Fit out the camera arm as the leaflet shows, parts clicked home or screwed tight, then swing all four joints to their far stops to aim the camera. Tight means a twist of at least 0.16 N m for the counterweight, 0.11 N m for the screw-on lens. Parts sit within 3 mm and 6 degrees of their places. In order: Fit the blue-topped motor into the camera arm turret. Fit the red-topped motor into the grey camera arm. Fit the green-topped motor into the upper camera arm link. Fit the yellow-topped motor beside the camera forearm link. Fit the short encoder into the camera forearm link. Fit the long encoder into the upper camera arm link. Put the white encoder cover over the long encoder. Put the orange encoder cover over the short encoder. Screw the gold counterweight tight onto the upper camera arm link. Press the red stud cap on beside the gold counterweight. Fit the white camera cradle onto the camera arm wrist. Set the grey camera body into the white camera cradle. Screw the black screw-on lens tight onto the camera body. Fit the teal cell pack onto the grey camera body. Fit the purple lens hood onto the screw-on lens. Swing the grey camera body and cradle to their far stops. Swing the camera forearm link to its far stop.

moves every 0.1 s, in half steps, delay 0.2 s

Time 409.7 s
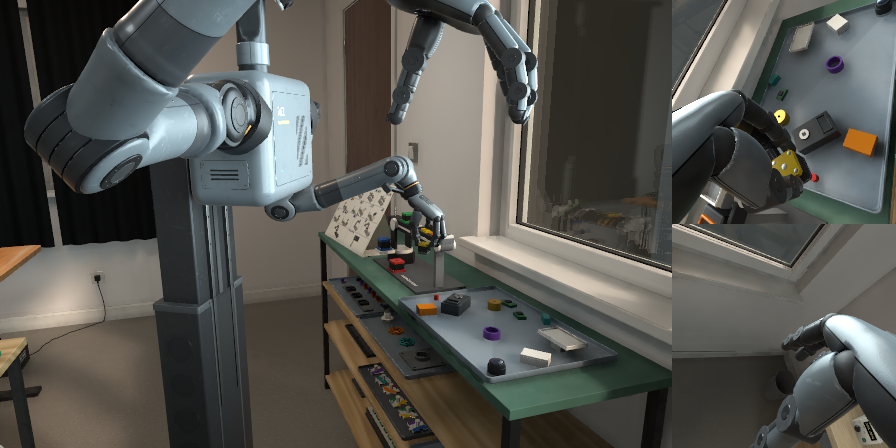C512 R529492366500600500591500458096t517487622i529606623m506607625r482607621e437497373 L563575569492600505413490549022t516473623i525435625m506435625r487460558e461551589

L580472552501464502500
L569490568502456499500t505466486i498520493r500498499
L540498591502450499500
L508500609502448499500
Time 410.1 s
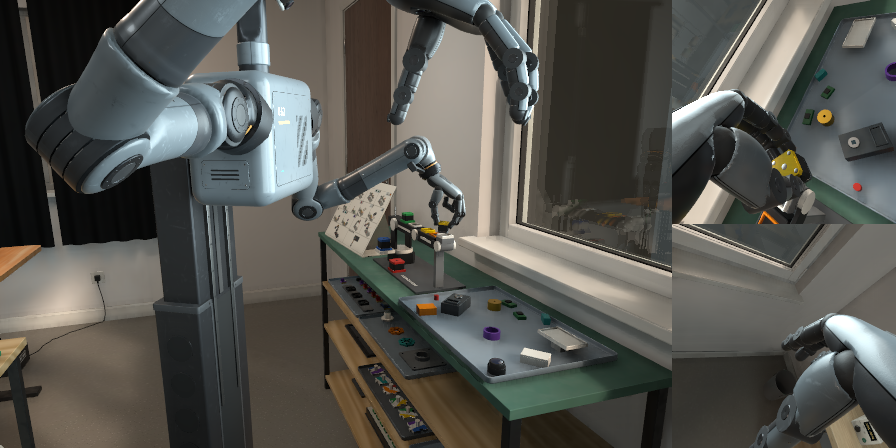C512 R530493366500600500591500458096t517487622i529606623m506607625r482607621e437497373 L579565577489599503405489528022t516473623i525435625m506435625r487459557e479551592

L477500616500450497500
L458500611502454499500
L456500589502464499500
L467502565502474499500
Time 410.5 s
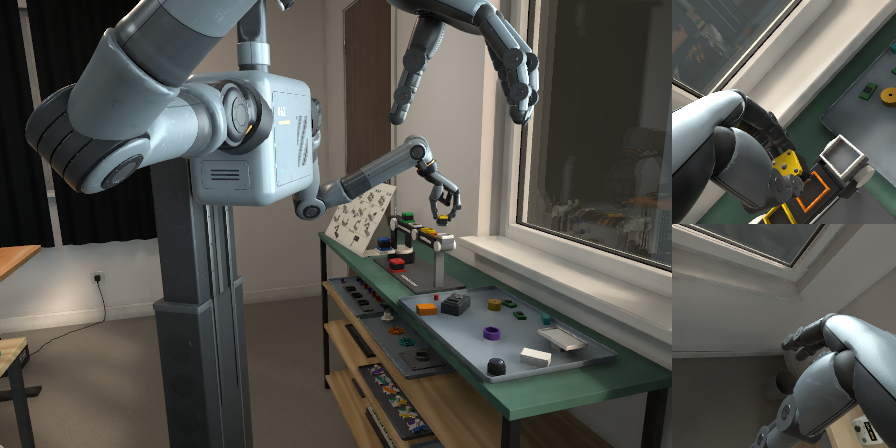C512 R530492366500600500591500458096t517487622i529606623m506607625r482607621e437497373 L580565600490599498401489491022t516473623i525435625m506435625r486457556e480551592

L480514536503486500500
L491524515501494502500
L497518502
hold
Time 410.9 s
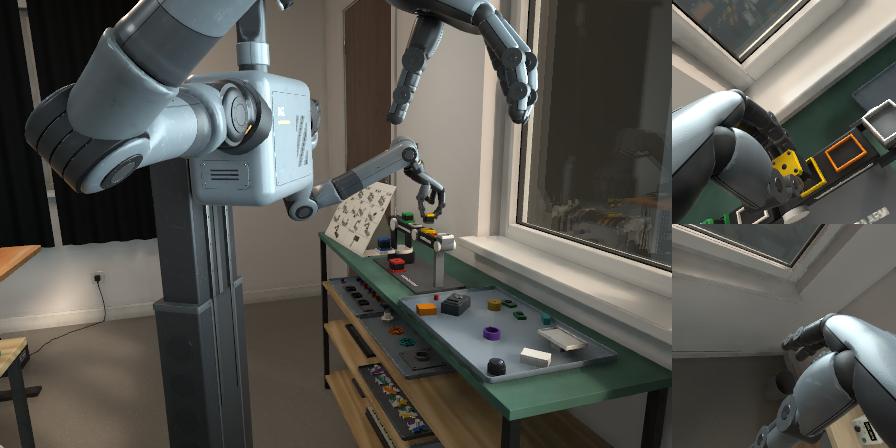C512 R530492366500600500591500458096t517487622i529606623m506607625r482607621e437497373 L574567612490599497404490475022t516473623i525435625m506435625r486457556e474551592

hold
hold
hold
L500506500502498496500
L499512498501496494500
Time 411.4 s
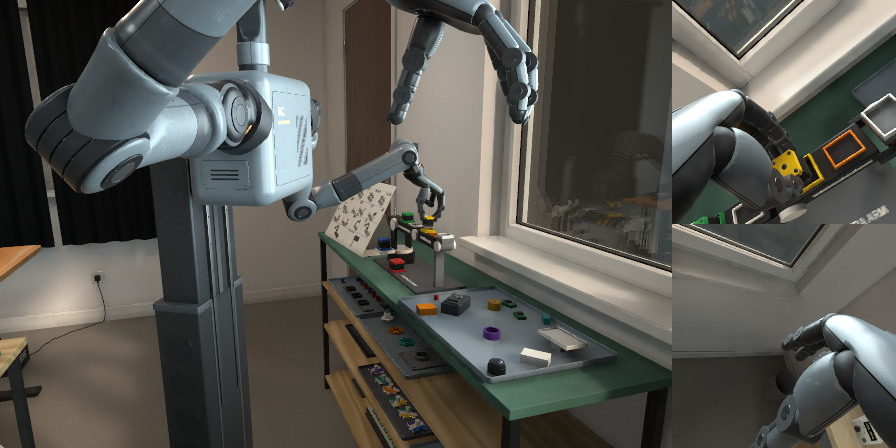C512 R530492366500600500591500458096t517487622i529606623m506607625r482607621e437497373 L573568612490599497404489474022t516473623i525435625m506435625r486457556e473552591

L499516498499496496500
L499514498
L500514500
L500514500
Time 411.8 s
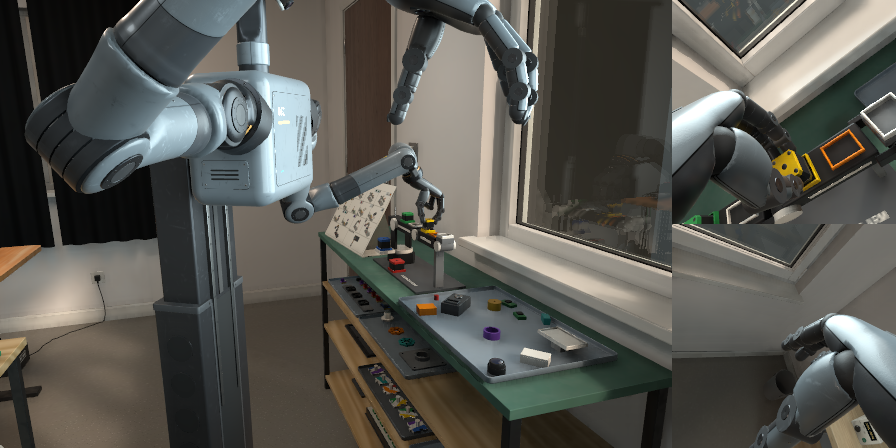C512 R530492366500600500591500458096t517487622i529606623m506607625r482607621e437497373 L573571612493600497404492472022t516473623i525435625m506435625r486457556e472553589

hold
hold
L500510500
L500518500t506466486
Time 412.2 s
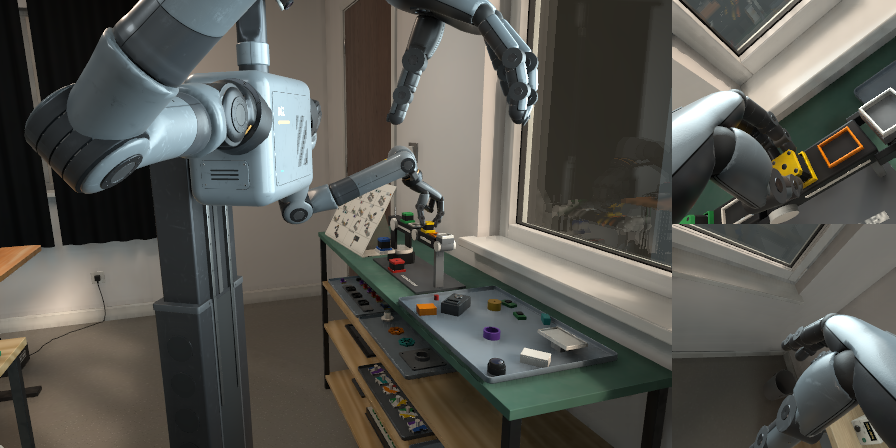C512 R530492366500600500591500458096t517487622i529606623m506607625r482607621e437497373 L573573612493600497404493472022t516473623i525435625m506435625r486457556e471553588

L500524500
L500530500
hold
Lt504465486
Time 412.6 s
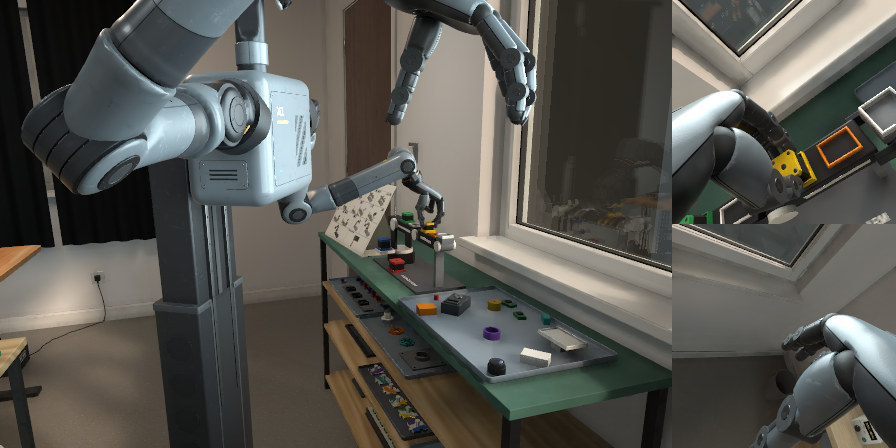C512 R529493366500600500591500458096t517487622i529606623m506607625r482607621e437497373 L574574612494600498404494472022t516474623i525436625m506436624r486457556e471553588

L498516501
L498506501
L500498500
L500492500
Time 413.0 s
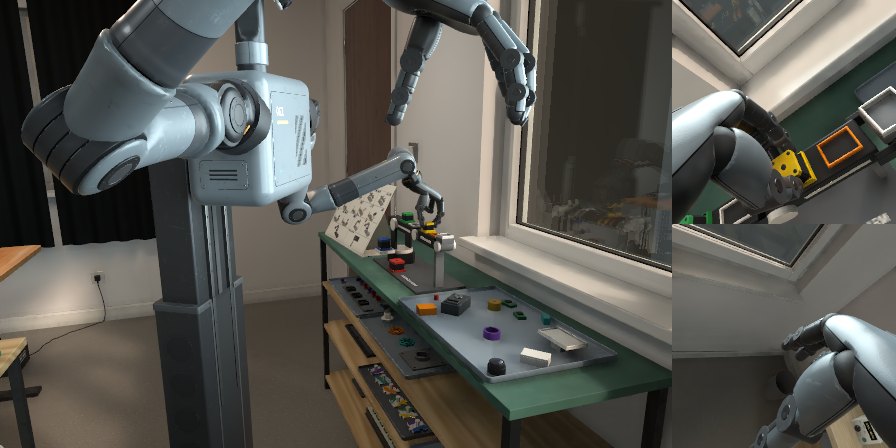C512 R529493366500600500591500458096t517487622i529606623m506607625r482607621e437497373 L574574612494600497404494472022t516474623i525436625m506436624r486457556e471553588

hold
L499492498
hold
hold
L500496500t503473491i499514495m500513495
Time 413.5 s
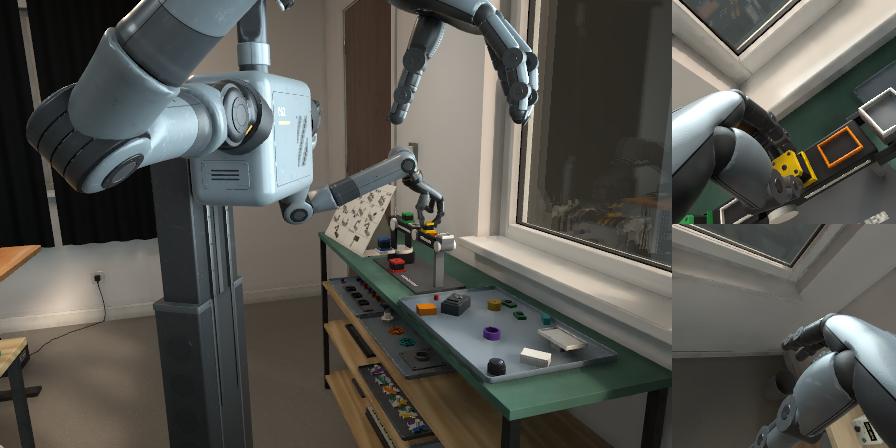C512 R530492367500600500591500458096t517487622i529606623m506607625r482607621e437497373 L574573612493600497404492472022t516474623i525436625m506435624r486457556e471553588

L500500500t501490498i500505499m500504499
Lt500501500i500499500m500499500
Lt500501500i500499500m500499500
Lt500501500i500498500m500498500
Lt500501500i500498500m500498500
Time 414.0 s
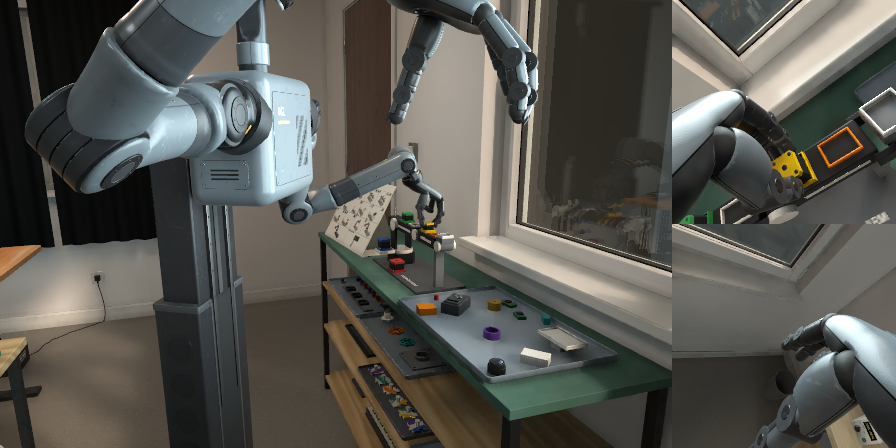C512 R530492366500600500591500458096t517487622i529606623m506607625r482607621e437497373 L574573612493600497404493472024t516475624i525435625m506435625r486457556e471553588

Lt500504500i501493500m500494500r500501502
Lt501510500i501489500m500490500r500501505
Lt501508500r500501505
Lt501504500r500501505
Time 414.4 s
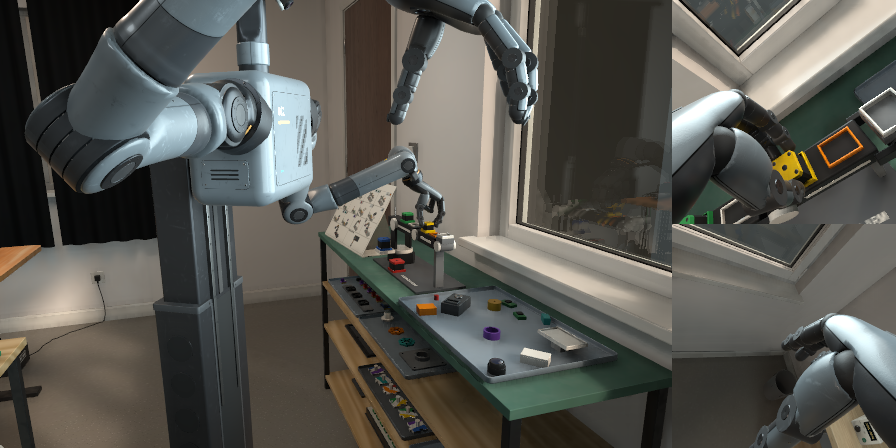C512 R530492366500600500591500458096t517487622i529606623m506607625r482607621e437497373 L574573612493600497404492472032t516479624i526430625m506430625r486458557e471553588

Lr500501505
Lt500499500r500501505
L499496498t500499500
L499472498
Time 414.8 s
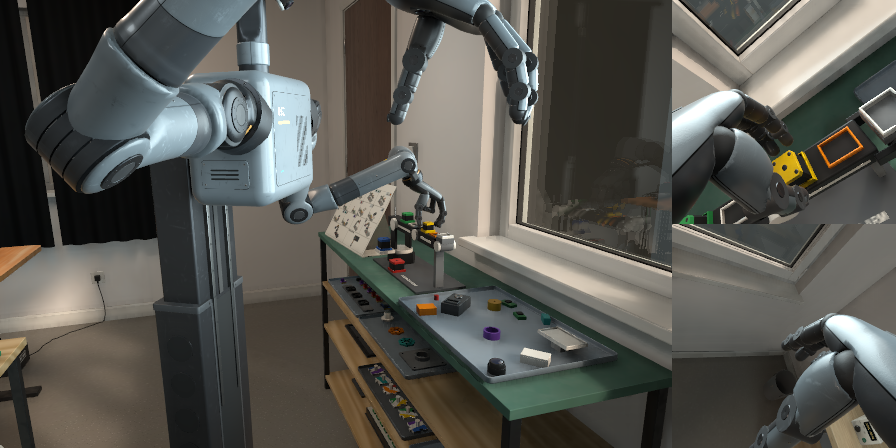C512 R530492366500600500591500458096t517487622i529606623m506607625r482607621e437497373 L574573612493600497404492472045t517485624i526422625m506423625r487459564e471553588

L500446500
L501436502
L500442500
L500464500
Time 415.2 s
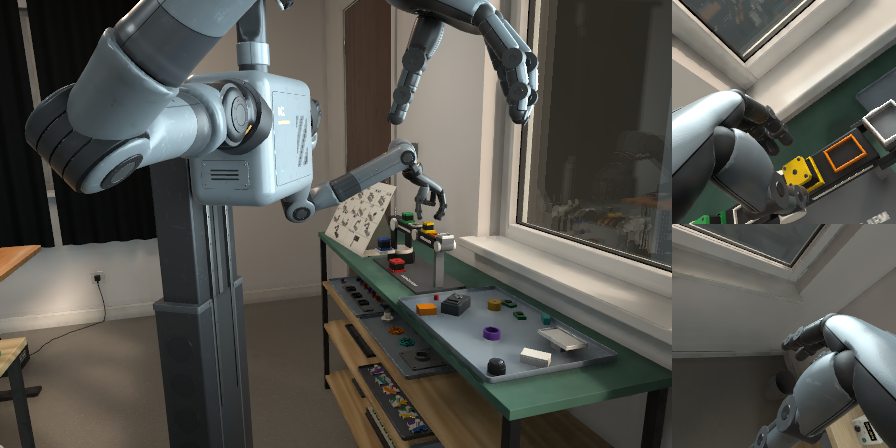C512 R530492366500600500591500458096t517487622i529606623m506607625r482607621e437497373 L574566612493600497404493472045t517484624i526422625m506423625r487459566e472552590

hold
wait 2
Li500499500m500501499
Lt500507501i501492501m500510495
Lt500517501i502482501m500523481
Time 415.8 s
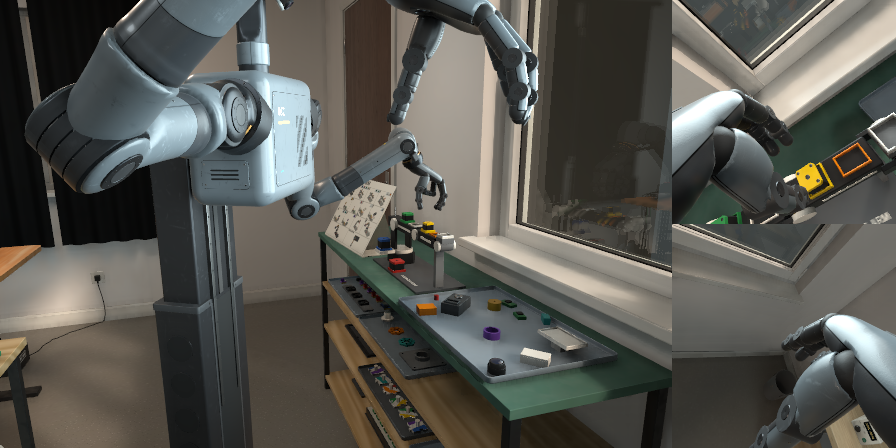C512 R530492366500600500591500458096t517487622i529606623m506607625r482607621e437497373 L574559612493600497404492472045t517484624i526422625m506423625r487459566e475551592

Lt500524499i502476499m500530463
Lt500523497i502481497m500523459
Li501489497m500510473
Lm500503489
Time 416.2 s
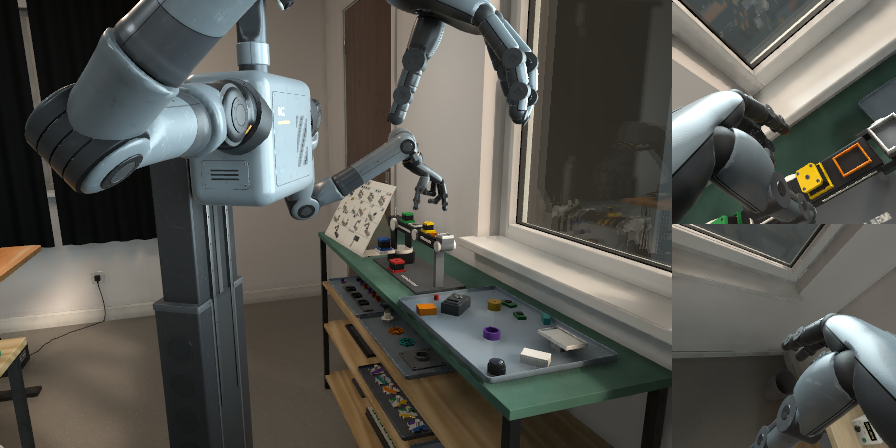C512 R530492366500600500591500458096t517487622i529606623m506607625r482607621e437497373 L574559612493600497404492472060t517502624i528401626m506451598r487459566e475551592

Lm500501494
hold
Lm500500496
Lt500497501i500499500
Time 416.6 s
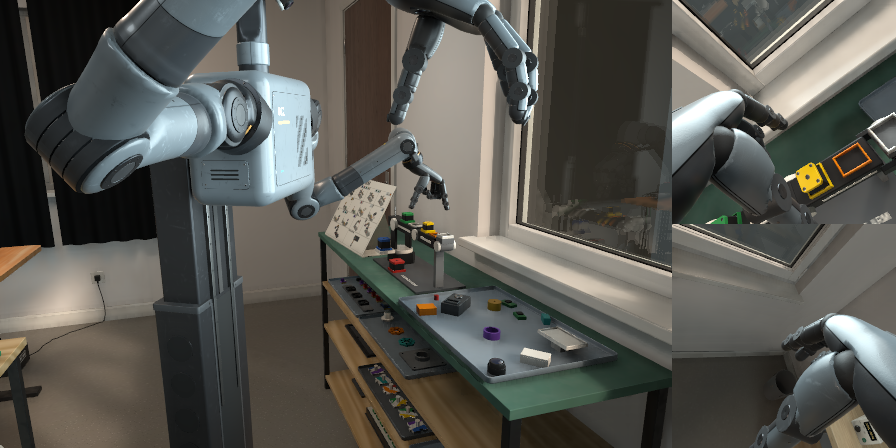C512 R530492366500600500591500458096t517487622i529606623m506607625r482607621e437497373 L574559612493600497404492472069t517513622i529398625m506457577r487459566e475551592

L503498495t500487502i500504500
L509496485t500483500i499510500
L521502465502500499500t500484496i499512499
L538516442500500497500t500488491i499511495
L550528419500500497500t500488486i499512488
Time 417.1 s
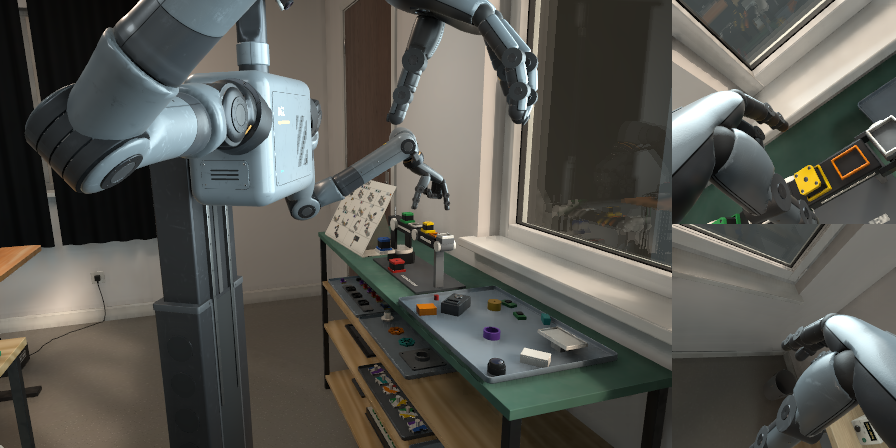C512 R530492366500600500591500458096t517487622i529606623m506607625r482607621e437497373 L574559610493600497404492472056t517502624i528403625m506456575r487459566e476551592

L558534405502500496500t500489488i499512485
L563536399502500496500t500490492i499510488
L564536398502500496500t500490497i499510495
L561536397t500489499i499510499
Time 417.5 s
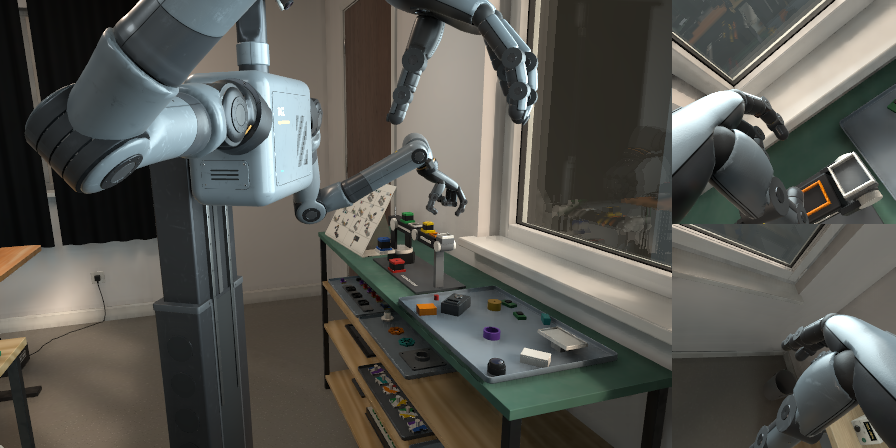C512 R530492366500600500591500458096t517487622i529606623m506607625r482607621e437497373 L584564594495600498404494472031t517486611i527420614m506456575r487459566e482554588

L561538397499500496500t500490500i499512500
L561542400501500494500t500493500i499507500
L558546405t500496500i499505500
L554554414500500497500t501500500i500501500
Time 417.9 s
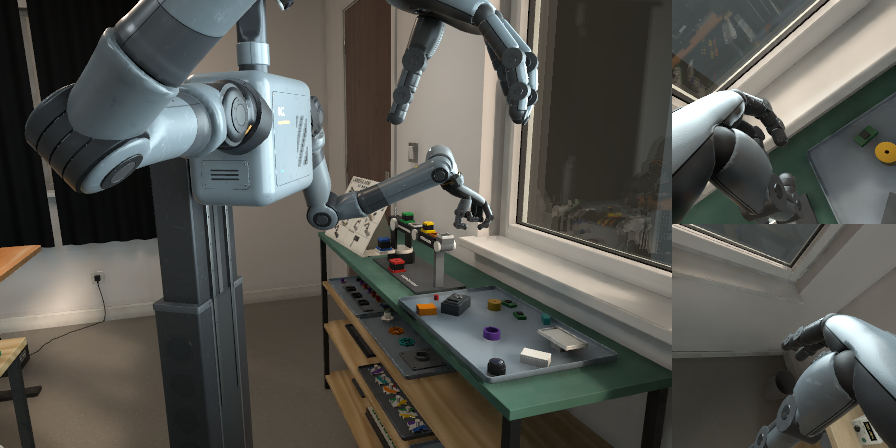C512 R530492366500600500591500458096t517487622i529606623m506607625r482607621e437497373 L598572572497600499404496472013t517474608i526432609m506456575r487459566e493556580

L547562421500500497500t501502498i500507497m500500499r500500499
L542570431t500503500i500502500m500500501r500500501
L537576440500500497500t500499500m500500501
L531582449t500493498i499505498m500500499r500500499
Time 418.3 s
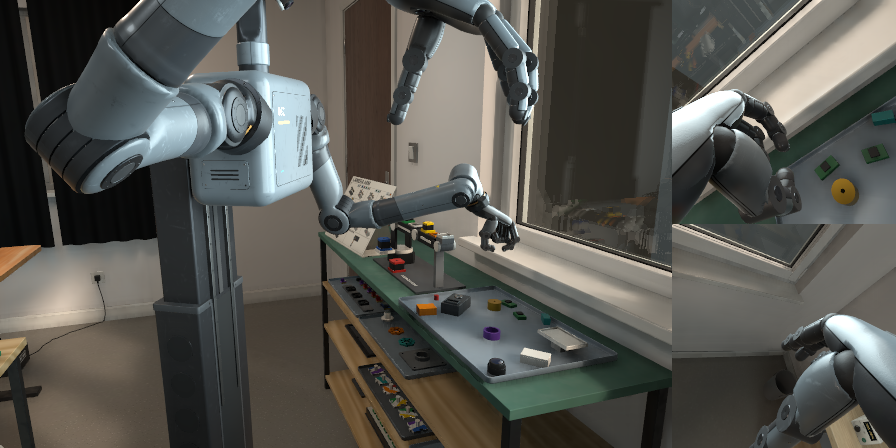C512 R530492366500600500591500458096t517487622i529606623m506607625r482607621e437497373 L610583553498600500404498472007t518471607i525438609m506456575r487459566e502557570

L525584457t500498500i500499500m500499500r500501500
L519576467t500498499i500502499m500500499
L514560479t499501502i500496502m500500501r500500501
L507538489t500500501i500498501
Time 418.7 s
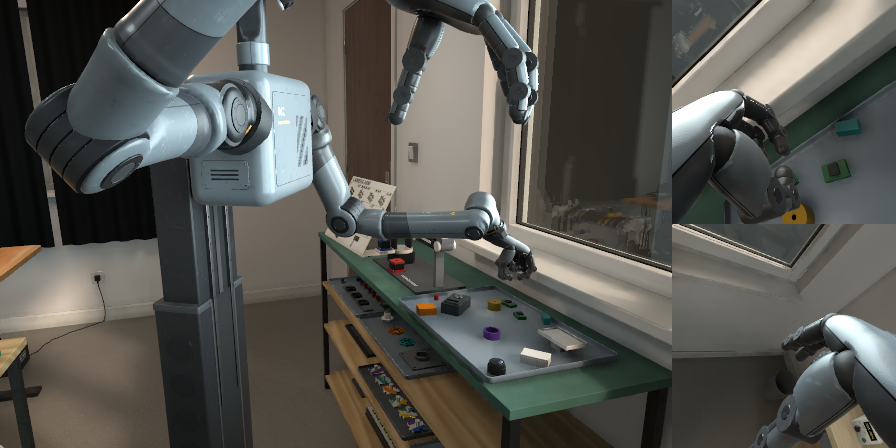C512 R530492366500600500591500458096t517487622i529606623m506607625r482607621e437497373 L617600541499600501404499472002t518468606i525442607m506456574r487460566e507557562

L502518496499500498500
hold
hold
L500502503
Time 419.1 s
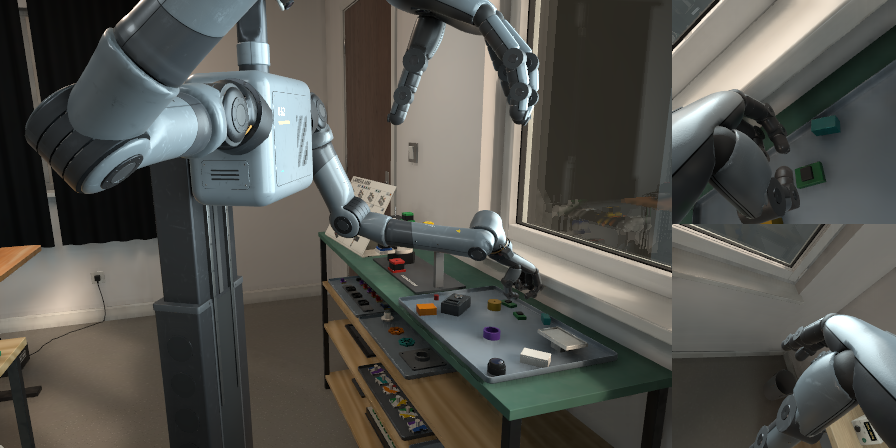C512 R530492366500600500591500458096t517487622i529606623m506607625r482607621e437497373 L619609538500600500404500472004t517469608i525439609m506456575r487460567e509557559

L497522502500504500500
L494544499500508500500
L494552499
L497546500
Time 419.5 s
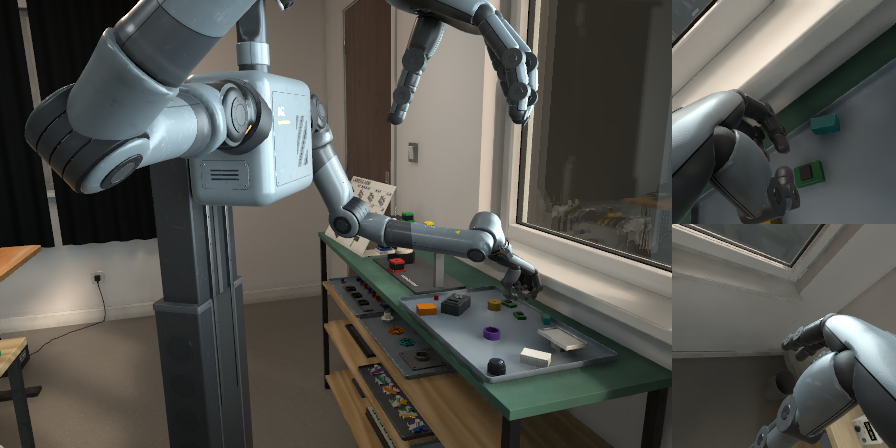C512 R530492366500600500591500458096t517487622i529606623m506607625r482607621e437497373 L619611538500600500404500473004t518469608i525439609m506456575r487460567e509557559

L500528500
hold
hold
hold
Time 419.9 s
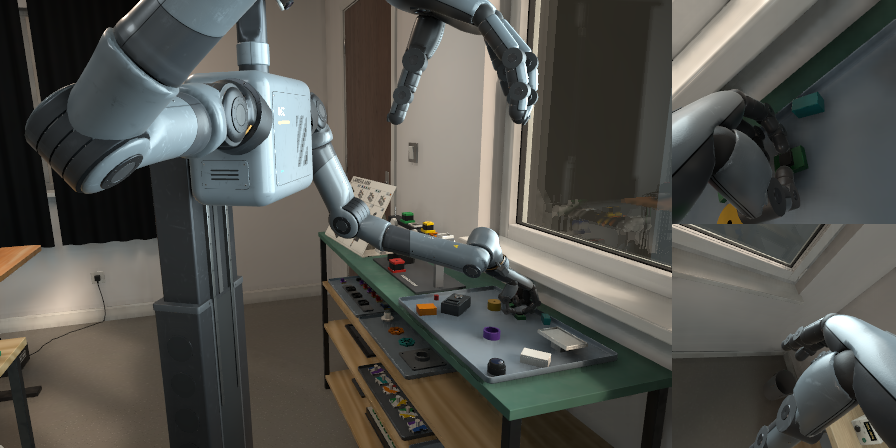C512 R530492366500600500591500458096t517487622i529606623m506607625r482607621e437497373 L618620538500600500403500475005t517469608i525439608m506456575r487460567e509557558

L500500500i500499501
L499496498t500499500
hold
L500498500
hold
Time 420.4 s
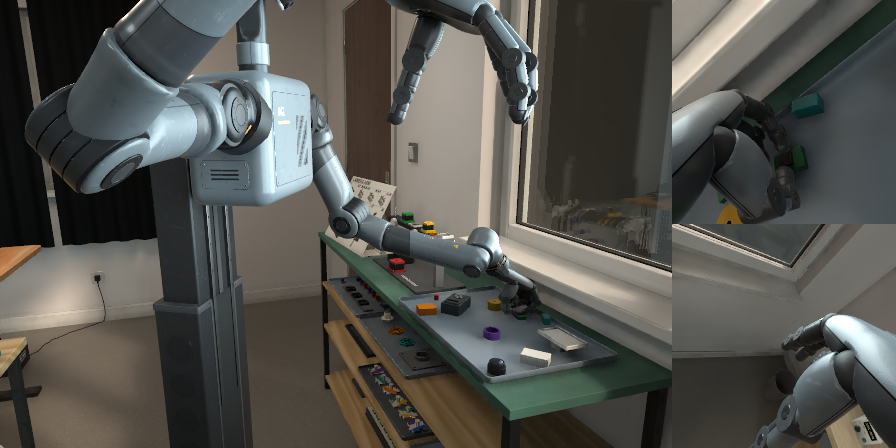C512 R530492366500600500591500458096t517487622i529606623m506607625r482607621e437497373 L618620538500600500403500475005t517469608i525439609m506456575r487460567e509557558

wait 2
Lt500498500i500503500
Lt500495500i500505500
hold
Lt500501500i500501500
Lt501499498i500503498m500500499r500500499
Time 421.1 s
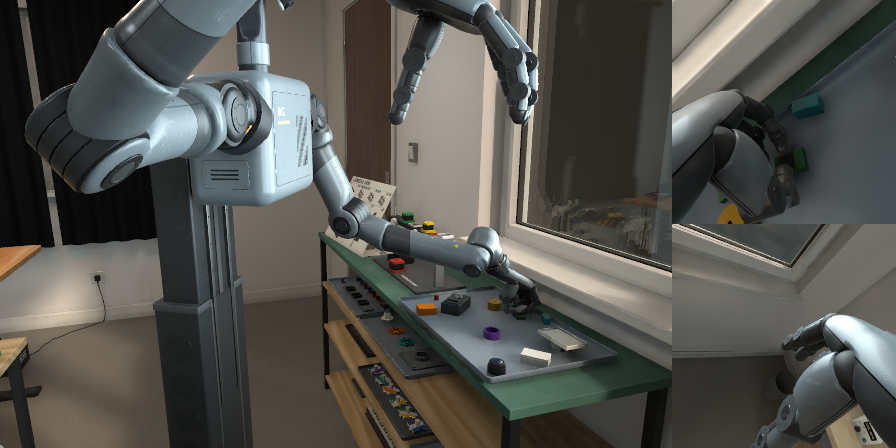C512 R530492366500600500591500458096t517487622i529606623m506607625r482607621e437497373 L618619538500600500403500475001t517466608i525441609m506456575r487460567e509557558

Lt501498498i500504497m500500497r500500497
Lt501496498i500504498
Lm500500497r500500497
Lt500495498i499505498m500500497r500500497
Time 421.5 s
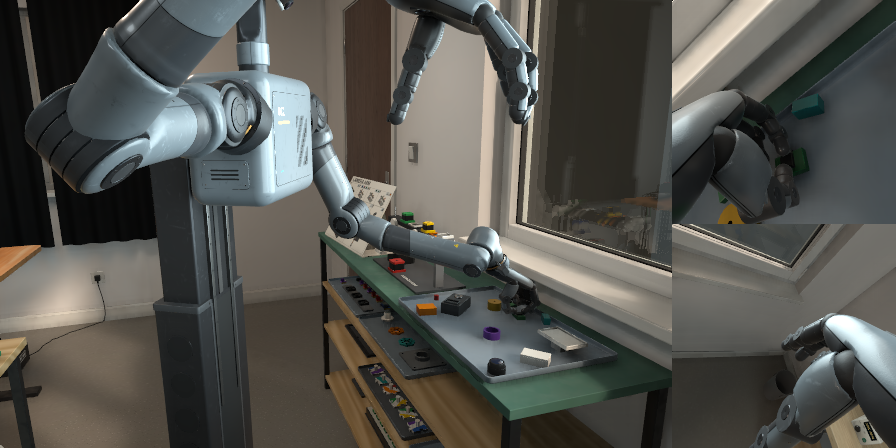C512 R530492366500600500591500458096t517487622i529606623m506607625r482607621e437497373 L618619538500600500403500475001t518467607i525442609m506456573r487460565e509557558

Lt500494498m500500497r500500497
Li500506497m500500497r500500497
L500496500t501493497m500500497r500500497
L500492500t501492497i499507496m500500497
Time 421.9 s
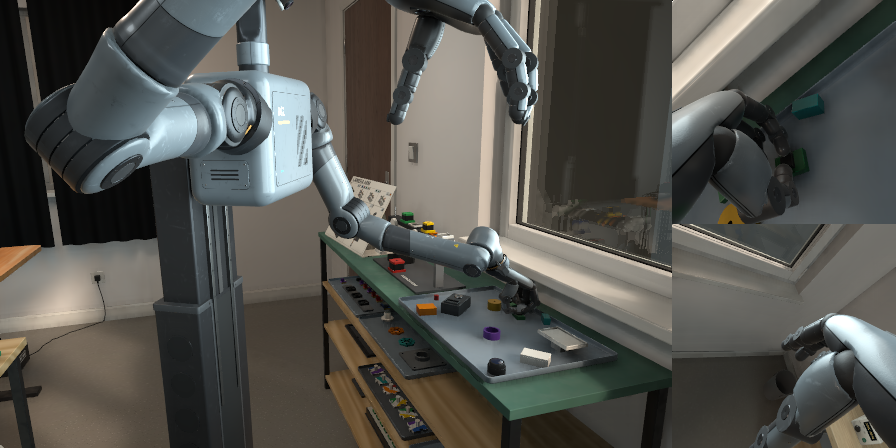C512 R530492366500600500591500458096t517487622i529606623m506607625r482607621e437497373 L618619538500600500403500475001t517466607i525442609m506456570r487460562e509557558

L500484500
L498478501i499508496m500500497r500499498
L500476500
L500478500
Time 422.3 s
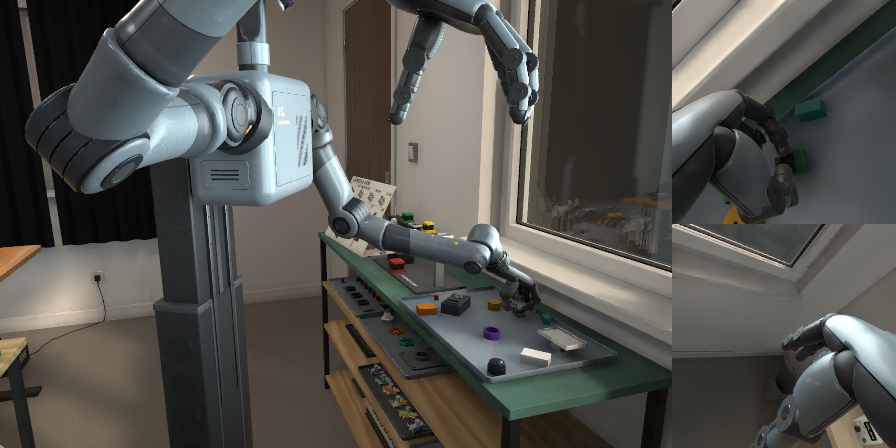C512 R530492366500600500591500458096t517487622i529606623m506607625r482607621e437497373 L618617538500600500403500475001t517466608i525442609m506456567r487460559e509557558

L501486502m500499498r500499499
hold
hold
hold
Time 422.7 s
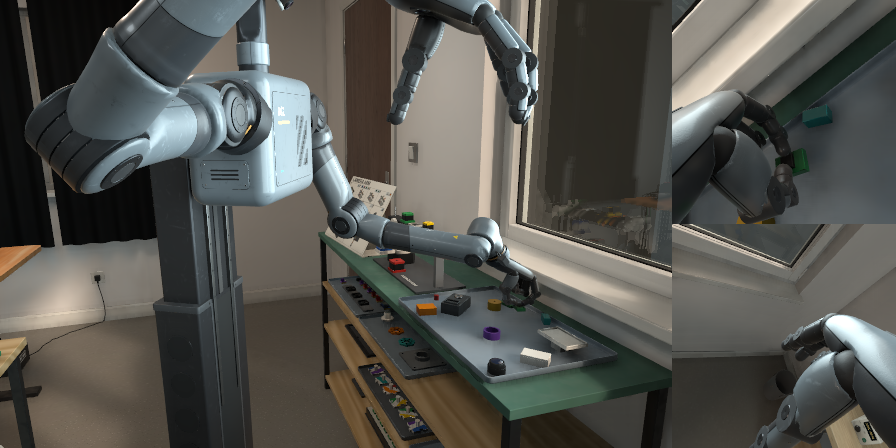C512 R530492366500600500591500458096t517487622i529606623m506607625r482607621e437497373 L618613538500600500403500475001t517466608i525442609m506455564r487458557e508557559

L500476500
L498450501
L495430507
L488422517500498500500e493500523
L476418534500496500500
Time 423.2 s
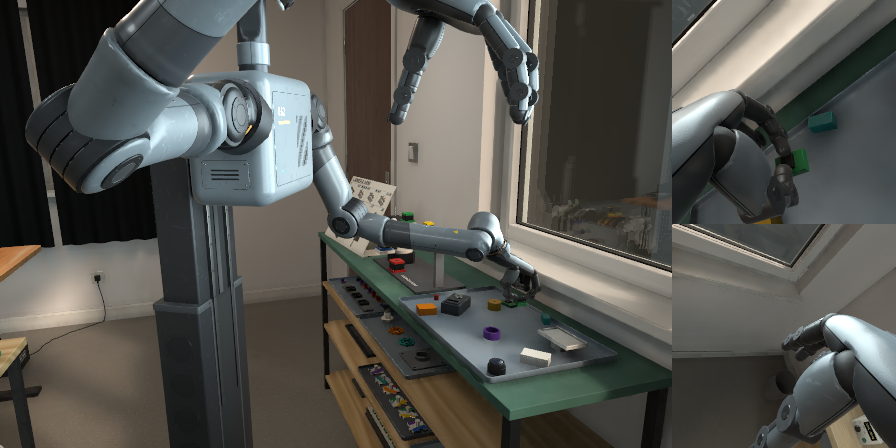C512 R530492366500600500591500458096t517487622i529606623m506607625r482607621e437497373 L618608538500600500403500475001t517466608i525442609m506455563r487458557e508557560

L466420553501494502500
L453430573501492502500
L442442587500490500500
L435448595498490501500
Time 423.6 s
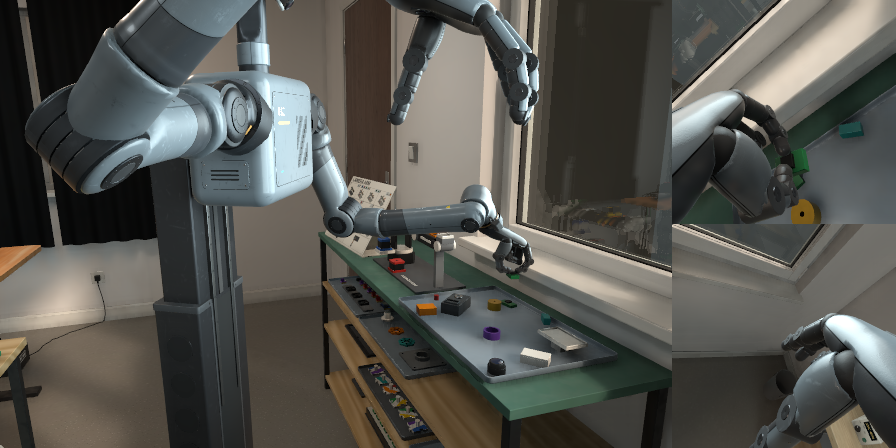C512 R530493366500600500591500458096t517487622i529606623m506607625r482607621e437497373 L614591545501600500404501472001t517466608i525442609m506455563r487458557e504558565

L435450598500490503500
L435450598501490502500
L437450597501488502500
L437450597501488502500
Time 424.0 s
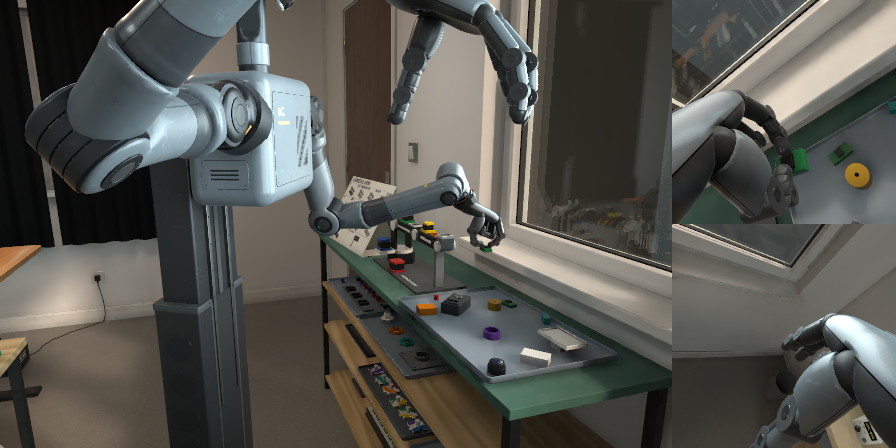C512 R530492366500600500591500458096t517487622i529606623m506607625r482607621e437497373 L601579564501600499406500466001t517466608i525442609m506455563r487458557e493559574

L437452597501490502500
L438456593501490502500
L442468585501490502500e457486527
L456498566501492502500
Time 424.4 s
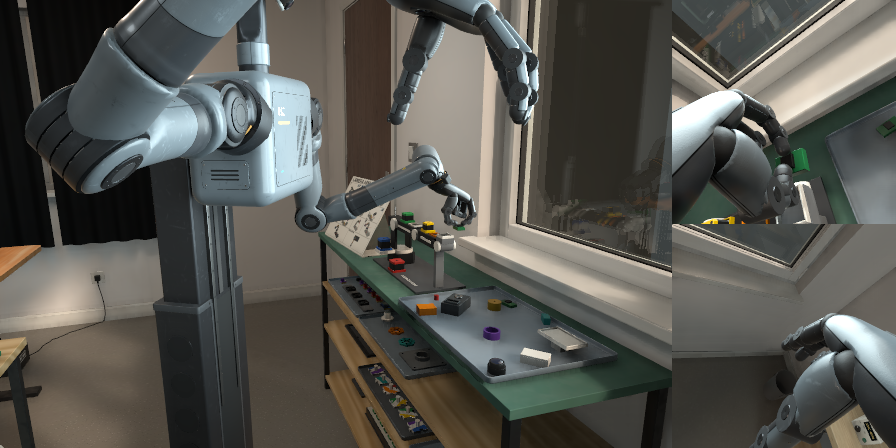C512 R530492366500600500591500458096t517487622i529606623m506607625r482607621e437497373 L587569585501600500409501459001t517466608i525442610m506455563r487458557e482557581

L471528547
L484546525500498500500
L495546509500498500500
L498530501
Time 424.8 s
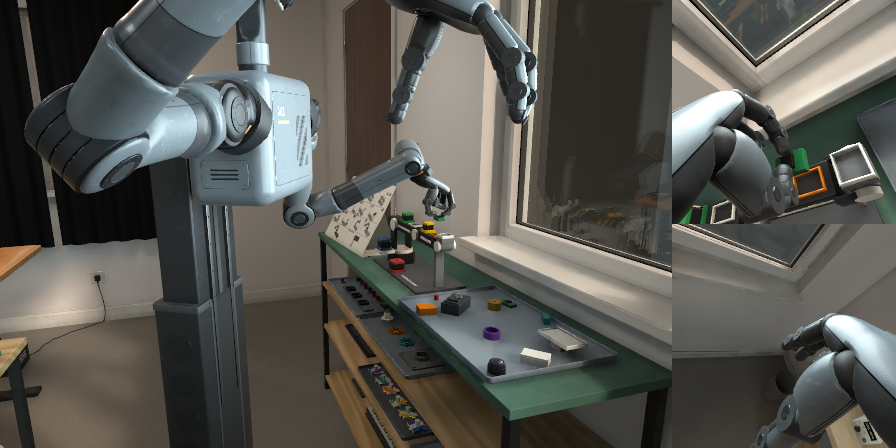C512 R529492367500600500591500458096t517487622i529606623m506607625r482607621e437497373 L577568599500600500411500454001t517466608i525442610m506455563r487458557e473555584

hold
hold
L500500500
L500502500
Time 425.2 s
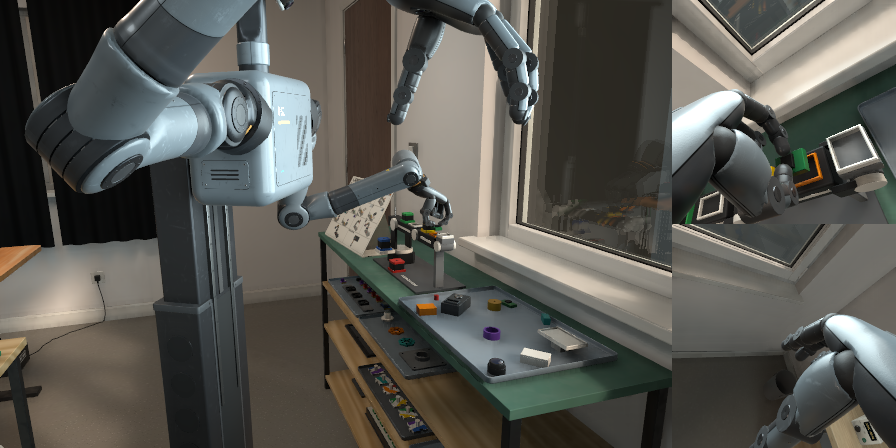C512 R530492366500600500591500458096t517487622i529606623m506607625r482607621e437497373 L576574600500600500412500453001t517466608i525442610m506455563r487458557e470556583

L500510497503500500500
L499518496505498503500
L499522498
L500520500
hold
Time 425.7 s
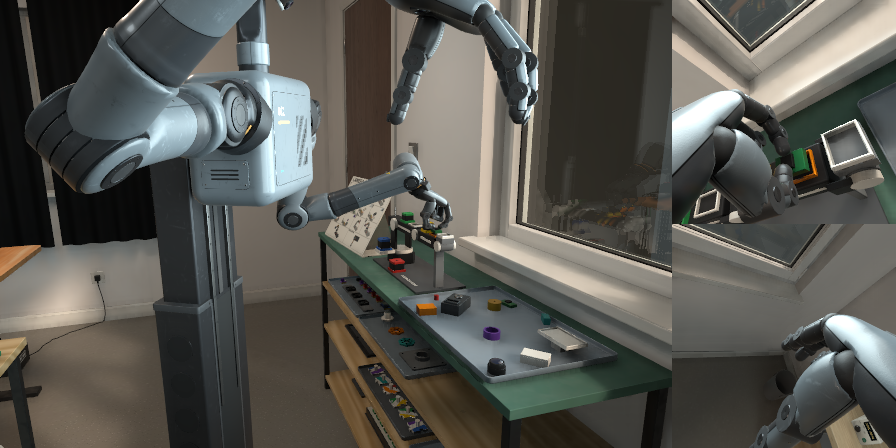C512 R530492366500600500591500458096t517487622i529606623m506607625r482607621e437497373 L576577600499600502412500452001t517466608i525442610m506455563r487458557e469556582

hold
L500504500
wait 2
L500510500
L500518500
L500524500
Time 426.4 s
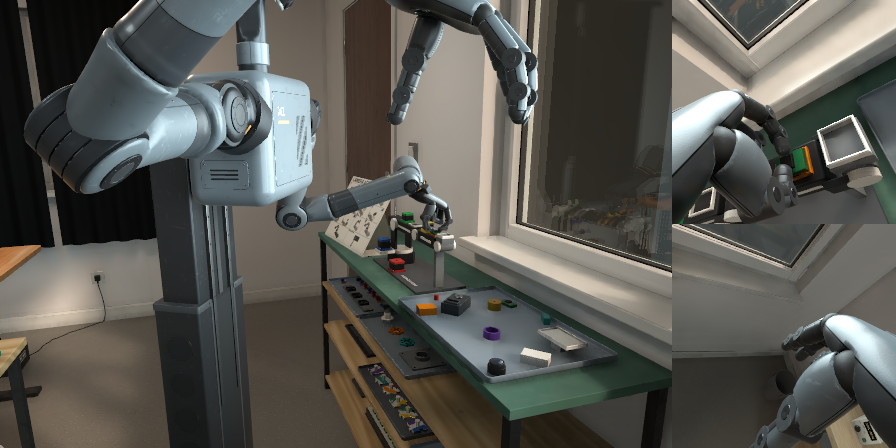C512 R529492366500600500591500458096t517487622i529606623m506607625r482607621e437497373 L576578600499600503412500452001t517466608i525442609m506455563r487458557e469556582

L498528501
L498528501
hold
L501516502
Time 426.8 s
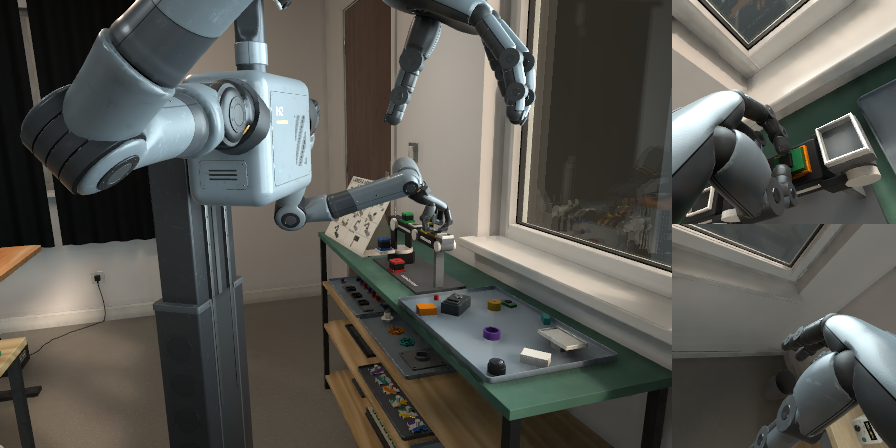C512 R529493366500600500591500458096t517487622i529606623m506607625r482607621e437497373 L576579600500600503412502452001t516466606i525442609m506455563r487458557e468556581

L500506500
L500498500
L500492500
L500492500
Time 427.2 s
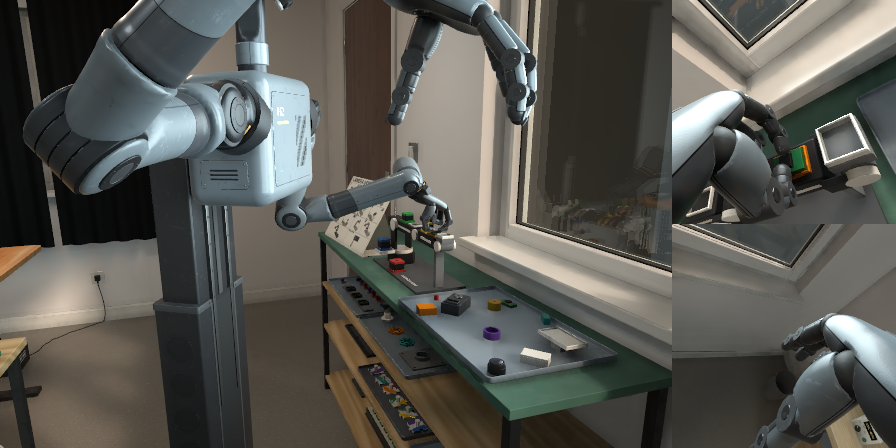C512 R529493366500600500591500458096t517487622i529606623m506607625r482607621e437497373 L576579600499600503412500452001t516466607i525442609m506455563r487458557e469556581

hold
hold
L500498500t501496498i500504498
L500500500t500500499i500500499
L500502500t500501500i500499500
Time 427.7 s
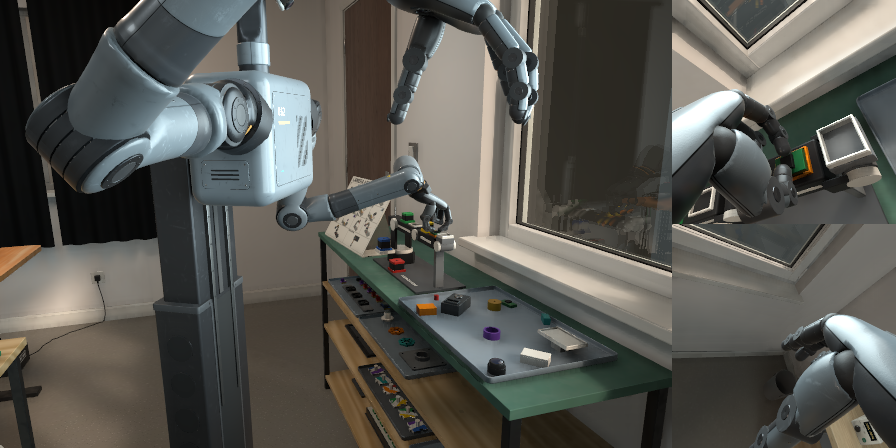C512 R530492366500600500591500458096t517487622i529606623m506607625r482607621e437497373 L576578600499600503412500452001t516466608i525442610m506455563r487458557e469556581

Lt500502500i500498500
Lt500503500i500497500
Lt500504500i500496500
Lt501508500i501491500m500501504r500501504
Lt501508501i501491500m500502507r500502506
Lm500501508r500502507
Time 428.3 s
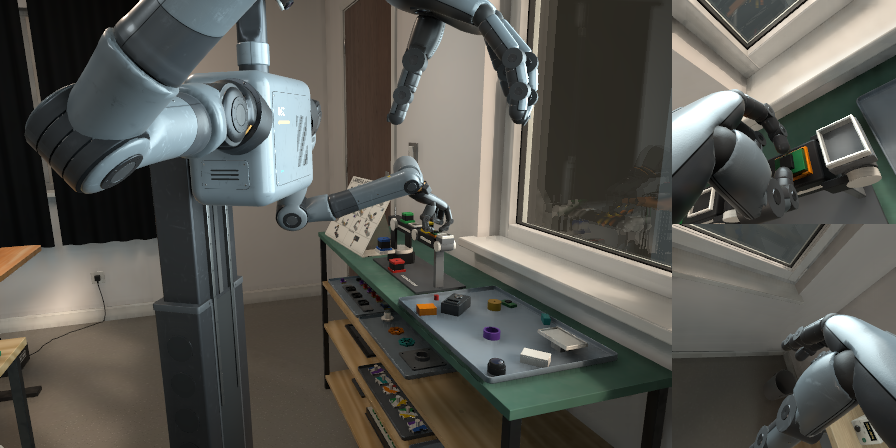C512 R530492366500600500591500458096t517487622i529606623m506607625r482607621e437497373 L576579600499600503412500452006t516470608i525439609m506455563r487458557e469556581

Lt500503500m500500507r500501505
Lm500499505r500500504
Lt500500499
L500496500t500497499i500503499m500500502r500500502
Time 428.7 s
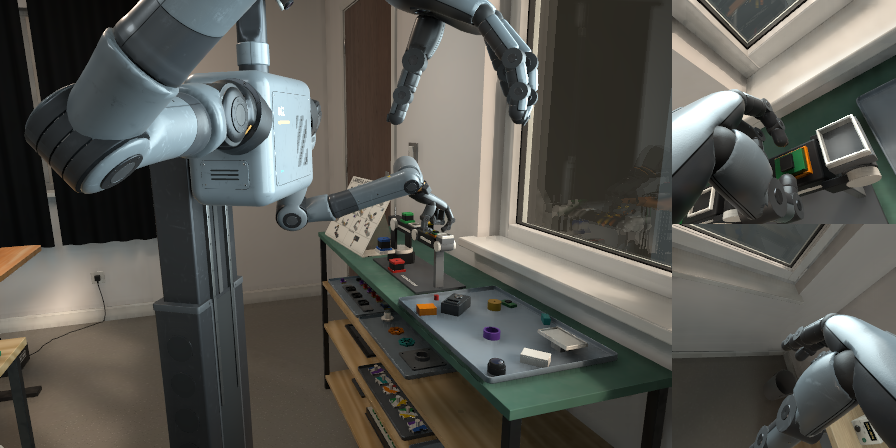C512 R530492366500600500591500458096t517487622i529606623m506607625r482607621e437497373 L576579600499600502412500452016t517477608i526431609m506456572r487460564e469556581

L498476501
L497454500t501491497i499508496m500500498r500500498
L492436496500502500500t500497500i500503500m500500501r500499500
L485430491500504500500t501495498i500506498m500500499r500500499
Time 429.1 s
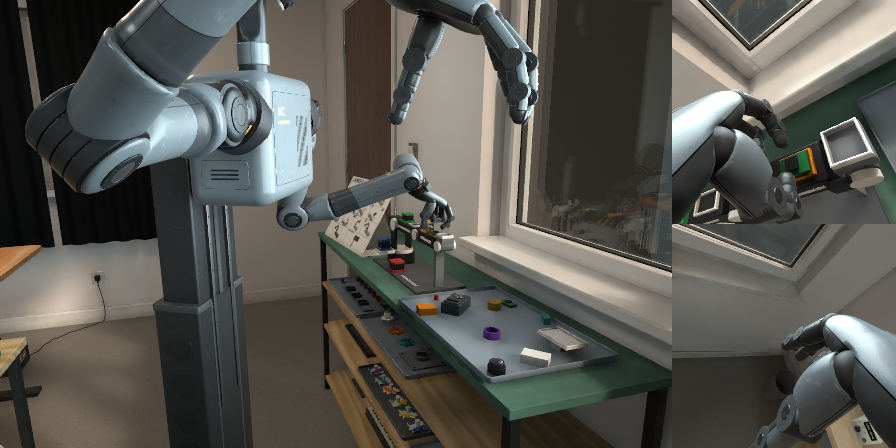C512 R530492366500600500591500458096t517487622i529606623m506607625r482607621e437497373 L576575600499600502412500452013t517474607i526433609m506456575r487460567e469556582

L478452476501512502500t499503501i500499502m500500501r500500501
L473484463503522500500t500501500i500502500
L468522444503536500500t499502502i500497502m500500501r500500501e440488502
L463548428504548502500e425484499
